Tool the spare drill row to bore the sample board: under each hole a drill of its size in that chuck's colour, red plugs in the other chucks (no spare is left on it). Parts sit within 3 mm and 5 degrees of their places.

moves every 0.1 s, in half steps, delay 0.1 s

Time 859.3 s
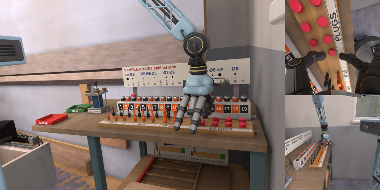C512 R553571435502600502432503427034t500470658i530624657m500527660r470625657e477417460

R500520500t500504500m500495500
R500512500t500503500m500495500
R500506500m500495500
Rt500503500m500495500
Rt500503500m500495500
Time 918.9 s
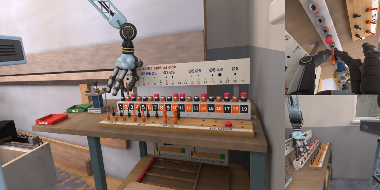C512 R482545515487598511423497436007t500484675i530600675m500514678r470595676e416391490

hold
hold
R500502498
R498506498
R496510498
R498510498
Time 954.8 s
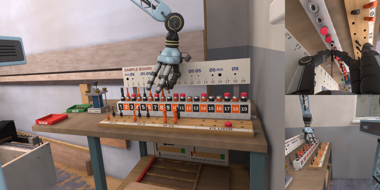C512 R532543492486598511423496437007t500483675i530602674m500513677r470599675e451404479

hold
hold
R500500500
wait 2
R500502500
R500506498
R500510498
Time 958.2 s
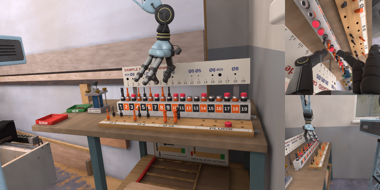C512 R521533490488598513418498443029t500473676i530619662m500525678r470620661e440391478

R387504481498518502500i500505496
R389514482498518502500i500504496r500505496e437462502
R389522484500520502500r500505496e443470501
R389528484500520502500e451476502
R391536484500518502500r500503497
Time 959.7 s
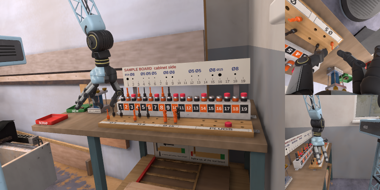C512 R458555480493598516403497478029t500473676i530625657m500525678r470624657e418381482

hold
hold
hold
R500516498t500504500m500496500
R500536498t500506500m500495500
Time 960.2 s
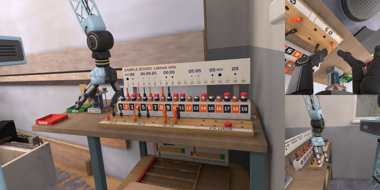C512 R459555480493598516403497477029t500473676i530625657m500525678r470624657e418381482

R500552498m500495500
R500554500t500506500m500494500
R500542500t500505500m500495500
R500526500t500505500m500494500
R500512500t500505500m500494500
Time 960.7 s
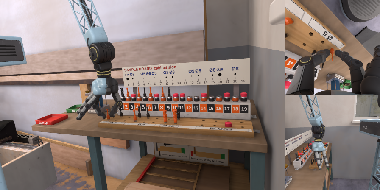C512 R459567480493598516403497477013t500481676i530625657m500517678r470624657e422392488

Rt500504498m500493497
Rt500513494i500495505m500480490r500495505
Rt500522489i500493506m500467481r500493506
Rt500524488i500493506m500464479r500493506
R500496500t500524488i500492506r500492506
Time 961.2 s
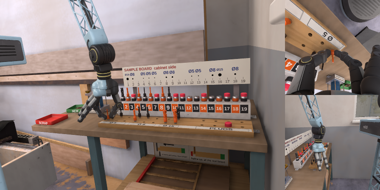C512 R458568480493598516403497477007t500484675i530620661m500514677r470619662e423393489

R500478500i500492506r500492506e489482493
R506458499t500523489i500492506r500492506e486462480
R532446500500498500500i500492505r500492505e500458472
R564448500500494500500i500492505r500492505e516466470
R593456502500490500500i500493504m500464479e527484475
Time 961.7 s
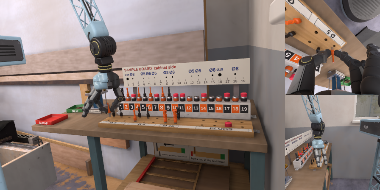C512 R463559480493598516403497476007t500484675i530608670m500514677r470607670e421387485

R602462503500488500500i500493504r500494503e530498484
R609464500500488500500e534508490
R611468500500488500500i500495502r500496502
R611472500500486500500r500495502
R611472502500486500500i500497501
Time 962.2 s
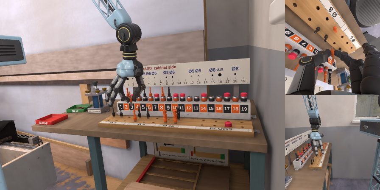C512 R490550480491598515406496466007t500484675i530599675m500514677r470600674e430386481

R611472502500484498500i500496501r500496502
R611474502500484498500
R611476502500486498500
R611478502502486500500e554540491
R613480502502486500500
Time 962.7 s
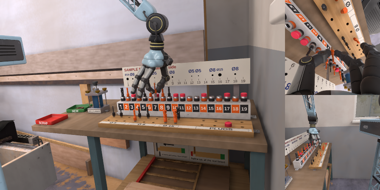C512 R518543481489598513412496453007t500484675i530594676m500514677r470595676e442393479

R613484500500486498500
R613488500500488498500
R609492502502488498500
R593506502502490498500
R568518501502492498500
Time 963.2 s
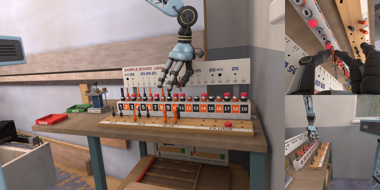C512 R547540481487598512418496443007t500484675i530594676m500514677r470595676e458406474

R536522501
R512520500
R500514500
R498506502500500498500
hold
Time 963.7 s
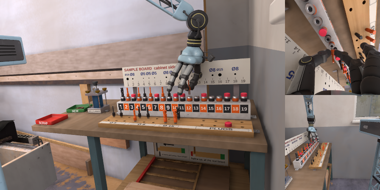C512 R554544481487598512420497441007t500484675i530594676m500514677r470595676e465414472

hold
hold
R500502500
R500506502
R500510502
R500512502
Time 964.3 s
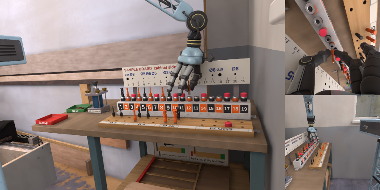C512 R554545481487598512420497440007t500484675i530594676m500514677r470595676e465414472

R500512500
R502510500500500502500
R502510500498500502500
R502512502498500502500
R500512502498500502500
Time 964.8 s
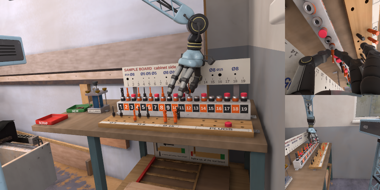C512 R554548481486598512420496440007t500484675i530594676m500514677r470595676e466417472

R500510500
R502510500500498502500
R500508500
R500506500
hold
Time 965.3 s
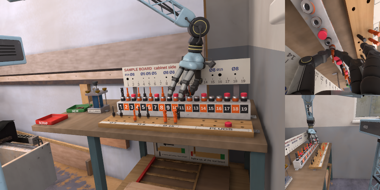C512 R554551482485598510420494440007t500484675i530594676m500514677r470595676e468420472

hold
Rt500521490m500465480r500499500
Rt500511496m500482492
R500500500t500499500m500499500r500501500
Rm500501500r500501500
hold
R500498500t500500499m500500499
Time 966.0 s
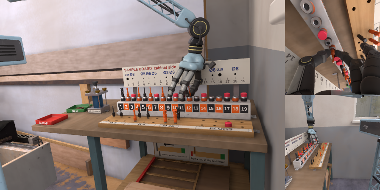C512 R554551482485598510420494440011t500482675i530594676m500516678r470596676e468420472

R500492500t500499500i500504498m500501500r500503498
R500480500t500494500i500507497m500505500r500507497
R498466500t500489500i500515492m500509499r500517491
R488444500t500492501i500521488m500507500r500516490e477464507
R471428502i500519488r500512492
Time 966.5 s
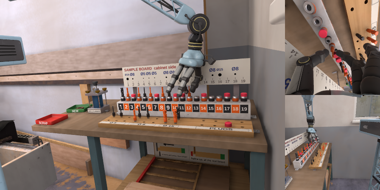C512 R554545481485598511420494440027t500474675i530609668m500524677r470611668e465416472

R445428505i500514490r500506495
R421442504i500508494r500507494
R402466506500498500500i500505496r500505496
R394484508r500506495
R392500508500496500500i500501499
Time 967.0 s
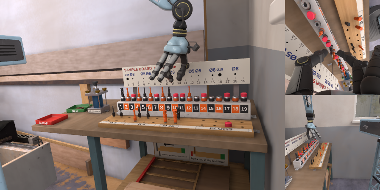C512 R536532483486598511421495439029t500473676i530624658m500525678r470614666e453400475

R392510506r500511490
R392518506r500511490
R394522507498498500500i500502498e441472517
R396526507r500508493e446478515
R396530507500496500500r500505496e450480512
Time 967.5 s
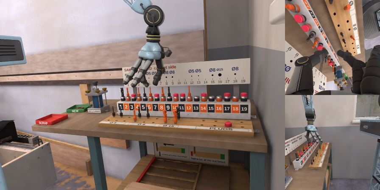C512 R509536484487598511422496438029t500473676i530623659m500525678r470620661e437388478

R399534505r500505496
R401536505r500501499
R402542508500498500500
R408544506r500501499
R425542504
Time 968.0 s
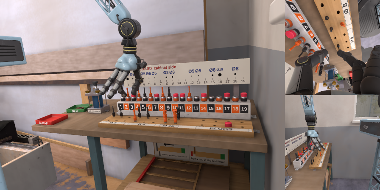C512 R483546486487599511423497436029t500473676i530623659m500525678r470623658e426383481

R447538501
R472532500
R492522501
R500512500
R500506500
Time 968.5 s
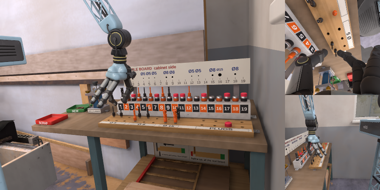C512 R473554487487599511423497436029t500473676i530623659m500525678r470623658e424386483

R500502500
hold
hold
R500516498t500504500i500502498m500497500
R500536498t500506500m500495500e517528512
R500552500e524542517
